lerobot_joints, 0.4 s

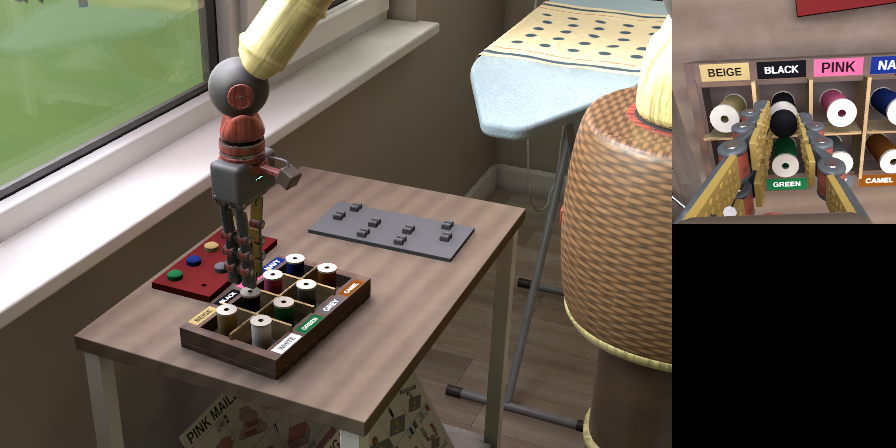R joints -34 42 29 72 0 37 40, 582 367 840, 0 -1 -100, -10 -99 1, 23. Torso joints 294. Camera -85 1468 1541, 39 -81 -44, -90 -43 -1
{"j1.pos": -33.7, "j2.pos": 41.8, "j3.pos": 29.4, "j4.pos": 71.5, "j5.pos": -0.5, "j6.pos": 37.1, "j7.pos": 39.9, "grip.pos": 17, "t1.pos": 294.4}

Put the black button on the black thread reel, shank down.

{"j1.pos": -33.8, "j2.pos": 41.8, "j3.pos": 29.5, "j4.pos": 71.6, "j5.pos": -0.3, "j6.pos": 37.0, "j7.pos": 39.7, "grip.pos": 12, "t1.pos": 294.4}
